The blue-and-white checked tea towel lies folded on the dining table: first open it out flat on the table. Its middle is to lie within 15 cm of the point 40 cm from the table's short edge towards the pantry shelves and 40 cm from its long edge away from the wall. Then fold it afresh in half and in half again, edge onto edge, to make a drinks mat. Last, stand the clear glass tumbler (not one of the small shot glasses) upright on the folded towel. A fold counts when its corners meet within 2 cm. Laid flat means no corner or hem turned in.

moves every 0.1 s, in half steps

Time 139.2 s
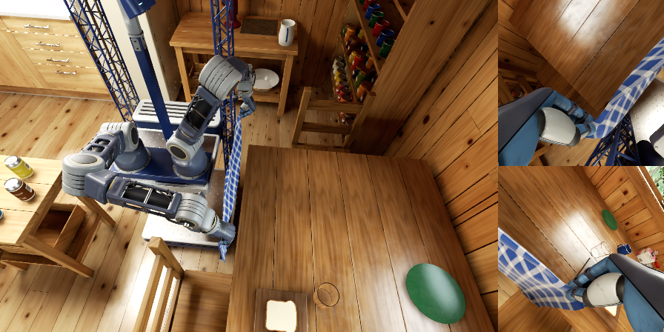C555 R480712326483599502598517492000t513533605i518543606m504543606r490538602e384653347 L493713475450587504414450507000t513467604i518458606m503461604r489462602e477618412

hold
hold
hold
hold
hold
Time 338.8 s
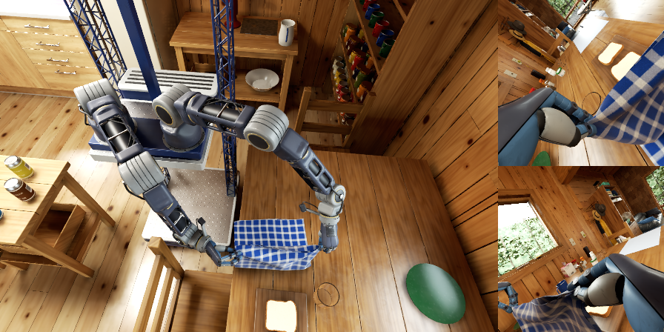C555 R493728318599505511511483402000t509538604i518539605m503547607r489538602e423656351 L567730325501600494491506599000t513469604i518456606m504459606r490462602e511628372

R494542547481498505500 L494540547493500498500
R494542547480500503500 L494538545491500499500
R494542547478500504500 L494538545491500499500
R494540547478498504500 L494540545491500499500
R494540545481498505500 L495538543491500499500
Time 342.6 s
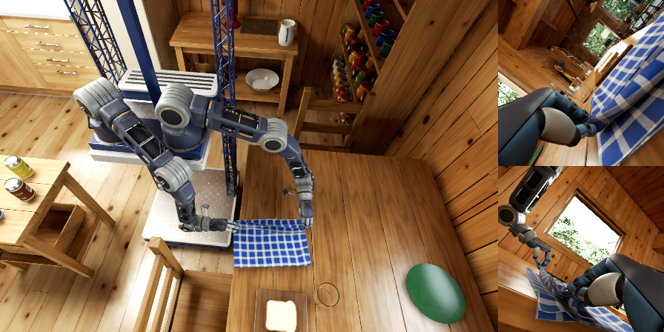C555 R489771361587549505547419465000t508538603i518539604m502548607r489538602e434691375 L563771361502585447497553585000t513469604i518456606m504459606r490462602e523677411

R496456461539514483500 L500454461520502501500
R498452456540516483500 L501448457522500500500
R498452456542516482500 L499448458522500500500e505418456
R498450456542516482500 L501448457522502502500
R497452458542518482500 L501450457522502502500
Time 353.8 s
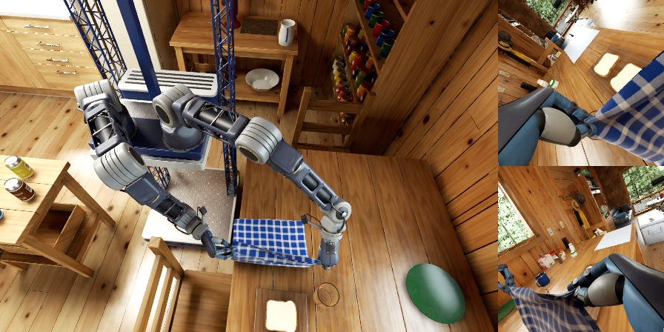C555 R488723319598520498498499400000t508538604i518539605m502548607r489538602e415641346 L563724309500600499502501600000t513469604i518456606m504459606r490462602e505632362

L498494494
R498496501
L499496503500500500500
hold
hold
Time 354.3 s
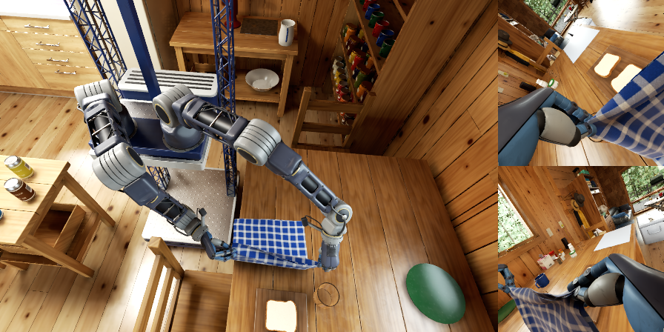C555 R488723318598520498498500400000t508538604i518539605m502548607r489538602e414641346 L563724308500600500502500600000t513469604i518456606m504459606r490462602e505632362

hold
hold
hold
L500498504
hold
hold
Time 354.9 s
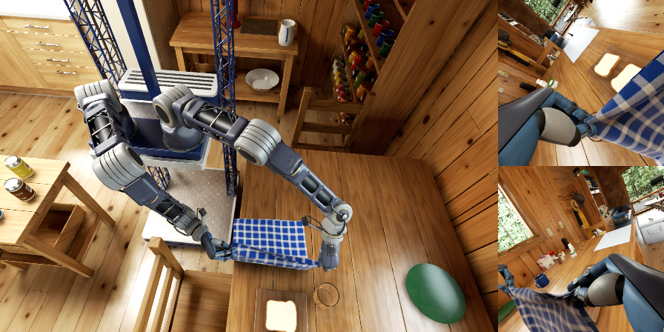C555 R488723318598520498498500400000t508538604i518539605m502548607r489538602e414641346 L563724308500600500502500600000t513469604i518456606m504459606r490462602e505632362

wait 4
R497500503 L499500503
R497504514 L497514510
R497510525 L494528517500502500500
R497516531496500501500e516514509 L492534531494502500500e519508521
R496520534491498504500 L494534541489500500500e528504534
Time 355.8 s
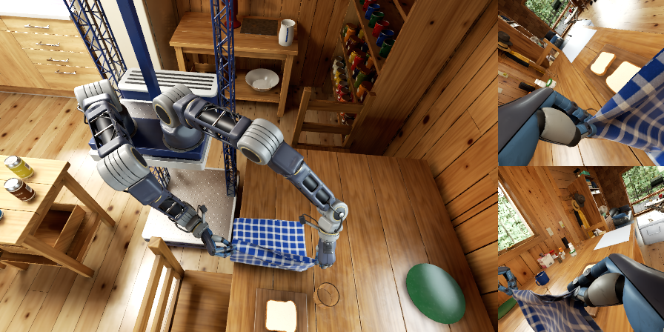C555 R488726323598521497498497400000t508538604i518539605m502548607r489538602e416643347 L562730313500600497503503600000t513469604i518456606m504459606r490462602e507634364

R496522536487498505500 L498532546487500500500
R496524534486498503500 L495530544487500500500
R498526535488496502500 L496530546487500500500
R498526535488496502500 L498530546487500500500
R499528537485496506500 L498532546489500500500
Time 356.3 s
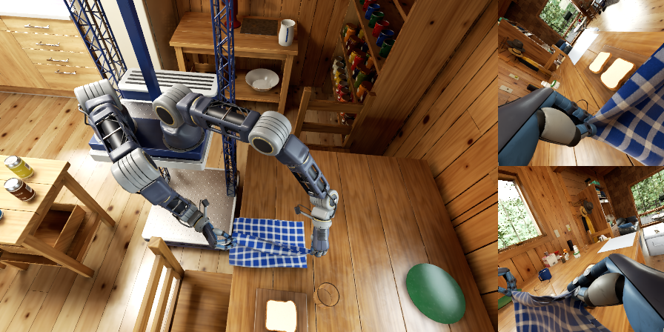C555 R487734332597524498501485401000t508538603i518539605m502548607r489538602e421650350 L562739324500599485503515599000t513469604i518456606m504459606r490462602e514636374

R497530537483496506500 L498532546489500500500
R497532537481496507500 L498534546490500502500
R500534539481494507500 L498532541490500502500
R500532534483494506500 L499530537491500499500
R498526529486496503500 L499524532493502498500
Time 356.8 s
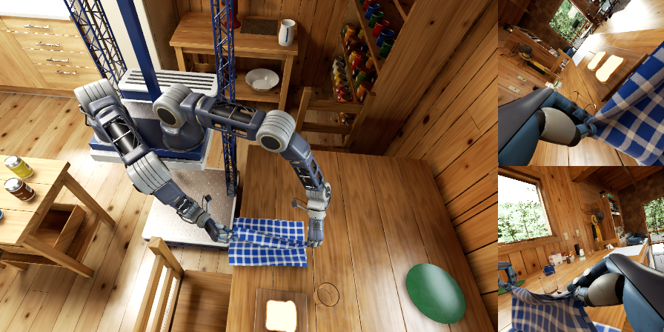C555 R487743341595530498507470405000t508538603i518539605m502548607r489538602e426660354 L562749334499597477503523597000t513469604i518456606m504459606r490462602e520643383

R498514518493498503500 L499514520
R498502507496500501500 L499502509498500501500
hold
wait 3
L498498501
L497498499
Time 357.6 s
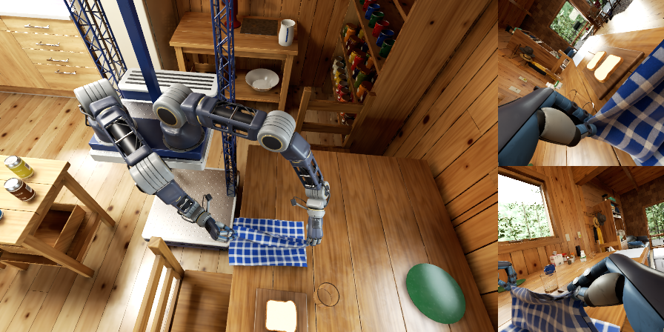C555 R487744342595531497508467406000t508538603i518539604m502548607r489538602e427663355 L562750336499597476503524597000t513469604i518456606m504459606r490462602e521645385

hold
hold
hold
R499510513489496504500 L497508516496500500500
R498524529477492507500 L498520529491500499500
R500532539471490509500e525538533 L500528539489502500500
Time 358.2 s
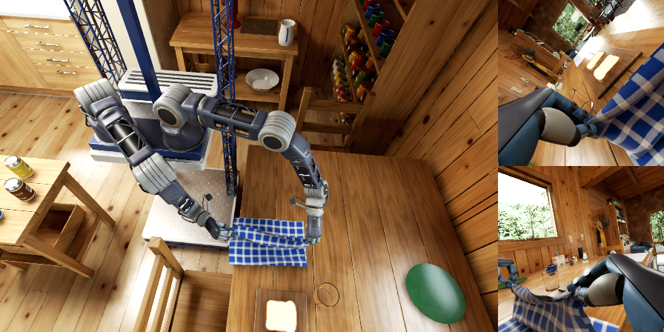C555 R487747345594533497511460409000t508538603i518539604m502548607r489538602e429666358 L562752339499596473503527596000t513469604i518456606m504459606r490462602e522648388

R498536541467488510500e527540539 L498530541489502500500
R498538541466488511500 L499534543489502500500
R498538541466488511500 L499534543487502500500
R500536539466488511500 L498530539487500500500
R498534535469486509500 L499526537489500500500
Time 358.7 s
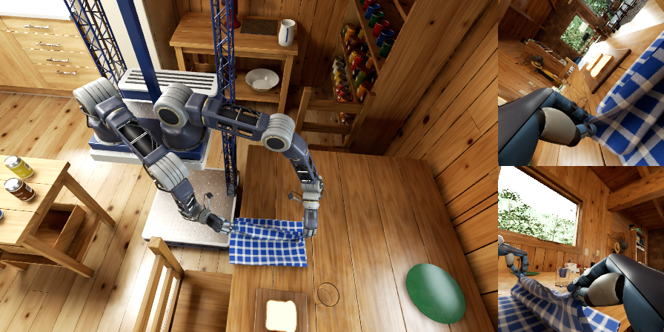C555 R488758355591542496526436427000t507539603i518539604m502548607r489538602e435677368 L562761349498593463504537593000t513469604i518456606m504459606r490462602e524659397

R498530529471486509500 L499524532489500500500
R499528526471484509500 L501522530489500500500
R499528526471484509500 L500520528487500500500
R499530526471486509500 L500520528487500500500
R499530526471486509500 L501520530489500500500
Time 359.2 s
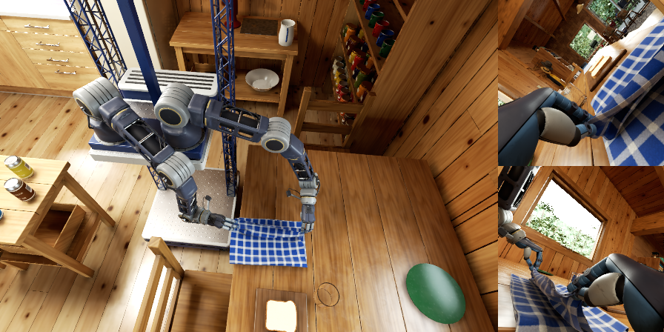C555 R488767362588548496541423451000t507539603i518538604m502548608r489538602e437685375 L562768356498588453504547588000t513469604i518456606m504458606r490462602e524671405

R501528525473484508500 L500520528489500500500
R500524522477486507500e493520505 L498518524492500501500
R498518518481490505500e488514492 L499514520494500500500
R497510510489494504500e491506493 L500506513496500500500
hold
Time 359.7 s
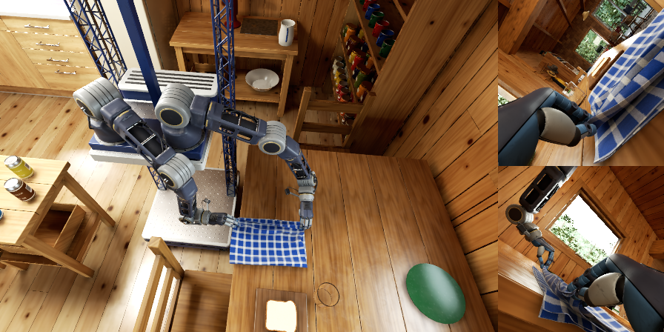C555 R488773367585553496550418472000t507539603i518538604m502549608r489538602e436690377 L562772361497585447504553585000t513469604i518456606m504458606r490462602e522680410

hold
hold
R496502501 L500498506
R497506503e491508493 L502498512
R497506503e490508491
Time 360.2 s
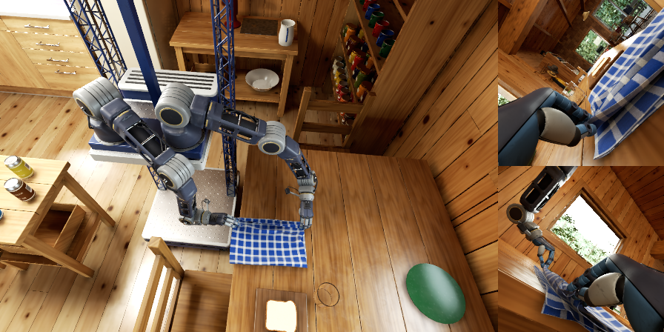C555 R488774367585553496550418472000t507539603i518538604m502549608r489538602e435691377 L563773362497585447504553585000t513469604i518456606m504458606r490462602e522681411

L500498504
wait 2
Lt506460474i496529483
Rt510530481i498485491m502485492r500504501 Lt504467481i497522488m501509493r499496501
Rt507507496i500503500m501497496r499511501 Lt501489495i499501498m500495498r499487502
Rt506485501i500517501m502508497r499519501 Lt499510500i499487499m501483499r500481500
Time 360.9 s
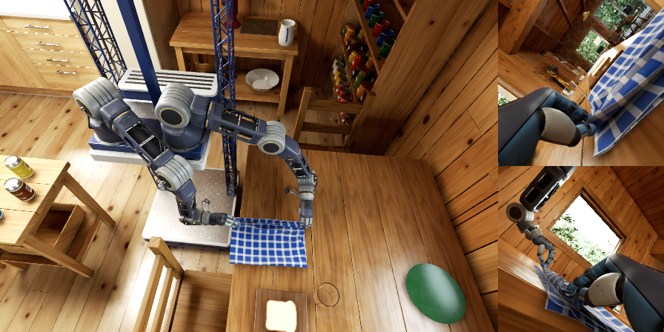C555 R488774367585553496550418472000t506539603i518539604m502550607r489542602e435691376 L563773363497585447504553585000t513468604i518454606m502457605r489458603e522681411

Rt506480502i500520501m502509498r500516500 Lt499515501i499483500m501483500r500483499
Rt508478502i499520500m502509499 Lt499518501i500484499m501485500r501489499
Rt503488501i500510500m500505500r501505499 Lt500509500i500493499m500494500r501494500
Rt500497500i500502500m500501500 Lt500502500i500499499
hold
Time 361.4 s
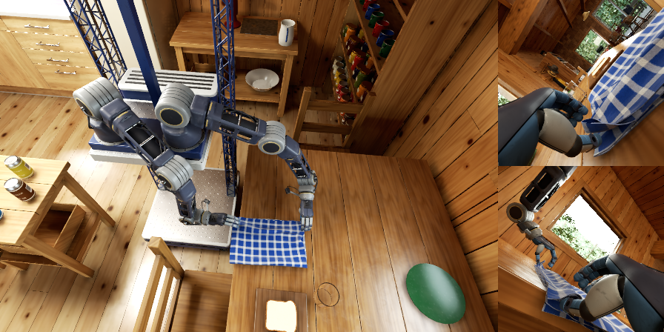C555 R487774367585553496550418472028t513519604i518560605m504559605r489559602e435691376 L563773363497585447504553585032t512483604i517438605m503439605r490439602e522681411

Lr500499500
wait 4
L499496503
R488498502 L500486504502500499500
R475498503 L498476507508500499500
R469498503 L500470504513500500500e517444494
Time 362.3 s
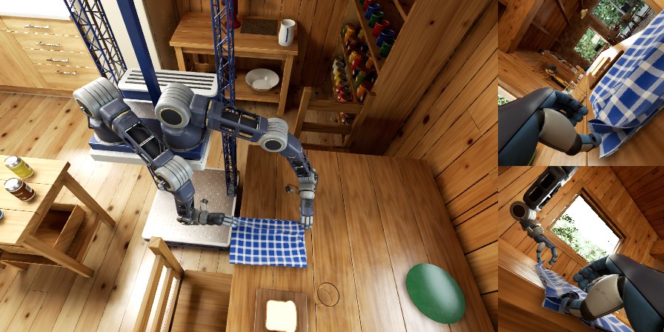C555 R484774367585553496550418472027t513519604i518559605m504559605r489559602e434691376 L563770364498587451504549587031t512482604i517439605m503439605r490439602e523676410

R468496506 L499470503513500500500
R468484506 L499468496521500499500
R467470504 L498468490533500498500
R468460501 L496466484540500498500
R469456503 L496466482540500500500
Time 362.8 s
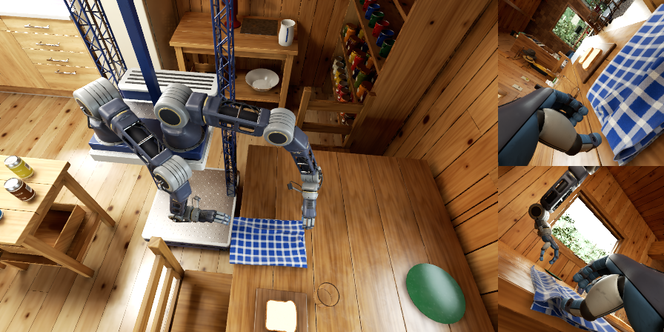C555 R476768368585553496550418472027t513519604i518559605m504559605r489559602e435687373 L563762362499597476505524597031t512482604i517439605m503439605r490439602e525656401

R474458504e493466471 L499470485534500500500
R476464505e484470463 L498480490525500499500
R484476504e486482473 L499488496515500499500
Re495494491
hold
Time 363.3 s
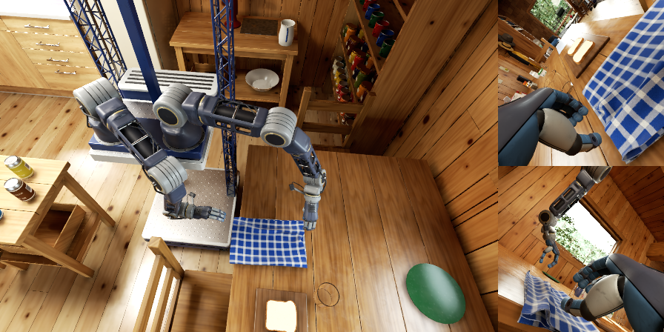C555 R472762369585553496550418472027t513519604i518559605m504559605r489559602e433680366 L563759360500600492505508600031t512482604i517439605m503439605r490439602e523647391

hold
R498498501
hold
Re502500499 Le501500502
Re504502499 L499496503e501500502
Re505502496 Le498500501
Re507500495 Le497500499
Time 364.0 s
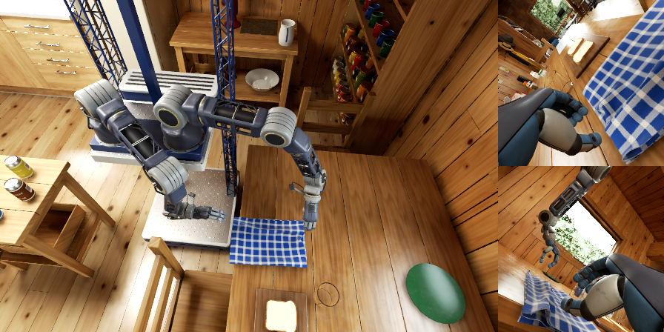C555 R472762368585553496550418472027t513519604i518559605m504559605r489559602e433681366 L563759360500600491505509600031t512482604i517439605m503439605r490439602e523647391

R498496501e507500495 Le497502497
Re507500495 Le497502497
R499496503e507502495 Le495502498
Re507502497 Le493504498
Re507502497 Le493504498
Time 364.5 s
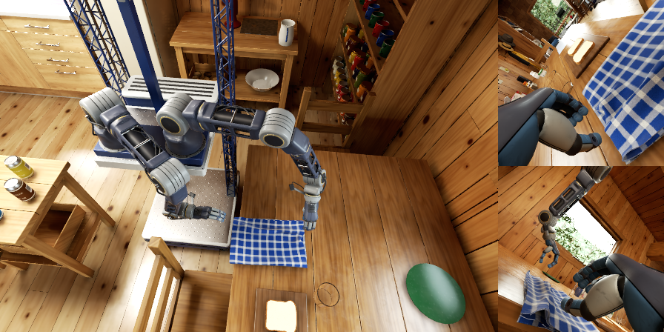C555 R472762368585553496550418472027t513519604i518559605m504559605r489559602e435681365 L563759360500600491505509600031t512482604i517439605m503439605r490439602e522648390

Re505502496 Le493504498
Re505502496 Le493504498
Re504502499 Le491506499
Re504502499 Le491506499
R499498503e504502499 Le491508499
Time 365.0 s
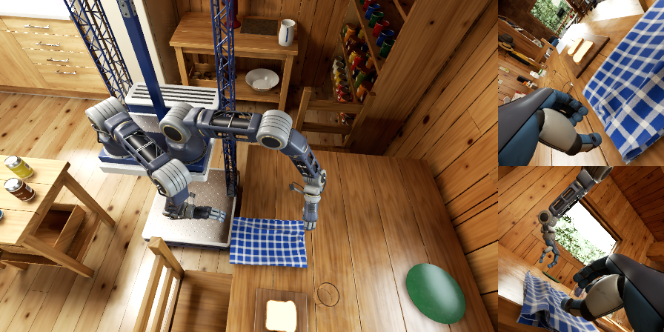C555 R472762368585553496550418472027t513519604i518559605m504559605r489559602e437681364 L563759360500600491505509600031t512482604i517439605m503439605r490439602e519649390

Re502502499 Le489508500
Re502502499 Le489510500
Re503502501 Le489510498
R499498503e501502502 Le489510498
Re500502500 L498498501e489510500
